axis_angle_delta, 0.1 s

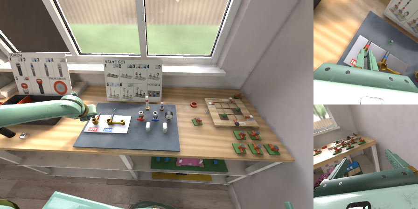R 237 -531 31, 98 -20 -7, -20 -98 -3, 110. L 475 455 99, 46 23 -86, 46 -89 0, 11. Camera 145 14 596, 69 12 -71, 18 -98 0

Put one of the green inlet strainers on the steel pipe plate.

right position: 0.0 0.0 0.0
left position: -0.4 0.4 -0.8; rotation: 0.00 0.26 0.96 0.7; gripper: 0.8
